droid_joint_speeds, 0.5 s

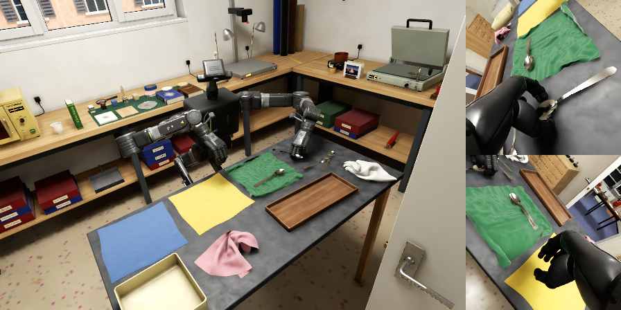R joints 123 68 -84 138 87 -79 53, 385 -195 116, 0 0 -100, 94 33 0, 21, tips 15 29 124, 21 64 125, 4 65 125, -12 65 121, -28 66 110. L joints 94 55 -77 97 109 -71 -38, 508 199 18, -1 4 -100, -22 98 4, 43, tips 15 -18 124, 24 -76 125, 7 -75 125, -10 -40 66, -22 -39 60. Torso joints 177. Base. Camera 1319 -738 823, -70 46 -54, 59 80 -8

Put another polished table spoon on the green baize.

[0.00, 0.00, 0.00, 0.00, 0.00, 0.00, 0.00, 0.79, 0.000, 0.000, 0.000, 0.000, 0.000, 0.000, 0.000, 0.000, 0.000, 0.000, 0.000, 0.000, 0.000, 0.000, 0.000, -0.01, 0.00, 0.00, 0.00, 0.00, 0.01, 0.00, 0.65, 0.000, -0.010, 0.000, 0.000, 0.011, 0.000, 0.000, 0.010, 0.000, 0.000, 0.000, 0.000, 0.000, 0.000, 0.000, 0.000, 0.000, 0.000, 0.000]
